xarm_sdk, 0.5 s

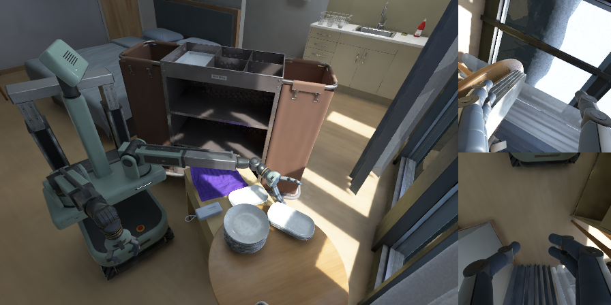R 561 -91 660, 10 1 -99, 0 100 1, 45, tips 0 -32 145, 12 30 147, -12 30 147. L 779 674 695, 98 12 -17, 11 39 91, 126, tips 0 75 145, 12 -75 146, -12 -72 147. Camera 1126 -104 1594, -56 52 -64, 65 76 6
right.set_servo_cartesian([560.7, -91.1, 659.9, 179.2, 6.0, -179.9])
right.set_gripper_position(301)
right.move_thumb(0.0, -31.6, 145.5)
right.move_index(11.5, 30.4, 146.7)
right.move_middle(-11.5, 30.0, 146.7)
left.set_servo_cartesian([779.3, 673.8, 694.8, 100.5, 21.6, 100.6])
left.set_gripper_position(850)
left.move_thumb(0.0, 74.8, 145.4)
left.move_index(11.5, -74.6, 146.4)
left.move_middle(-11.5, -72.5, 147.3)

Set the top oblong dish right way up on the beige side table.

right.set_servo_cartesian([560.7, -91.1, 659.8, 179.2, 6.0, -179.9])
right.set_gripper_position(300)
right.move_thumb(0.0, -31.7, 145.9)
right.move_index(11.5, 30.7, 146.7)
right.move_middle(-11.5, 29.8, 146.8)
left.set_servo_cartesian([802.0, 653.8, 695.7, 97.6, 21.9, 100.0])
left.set_gripper_position(846)
left.move_index(11.5, -74.3, 146.5)
left.move_middle(-11.5, -73.3, 147.1)
